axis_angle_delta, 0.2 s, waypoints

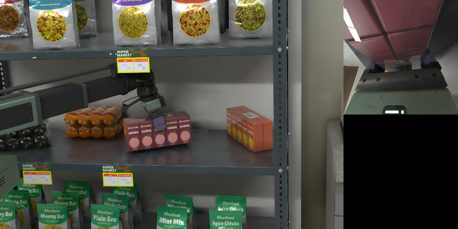R 680 -424 95, 11 -21 -97, 90 44 0, 77. Base. Camera -1288 -938 712, 94 22 -28, 21 -98 -6

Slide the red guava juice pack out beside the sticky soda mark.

position: -3.3 1.7 0.1; rotation: -0.01 0.00 -1.00 7.5; gripper: 6.7
